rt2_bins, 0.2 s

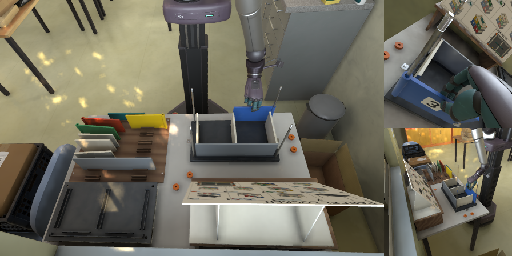R 396 288 130, 5 -1 -100, 100 -2 6, 3, tips 14 37 124, 24 55 126, 6 56 126, -10 43 55, -22 42 51. Base. Camera 1058 71 917, -57 -6 -82, -3 100 -6

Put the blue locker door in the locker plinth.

0 127 128 122 128 128 128 255 128 128 128 128 128 128 128 128 128 128 128 128 128 128 128 128 128 128
